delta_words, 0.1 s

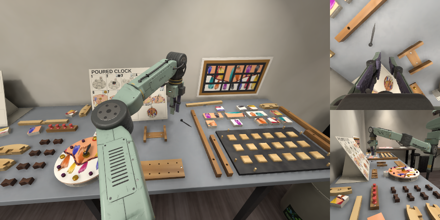R 47 392 592, -1 100 -1, -54 -1 -84, 21. Base. Camera 1362, 0 55 83, 100 0 0

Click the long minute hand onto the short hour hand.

R right 27 away 19 cw 10 B500500500
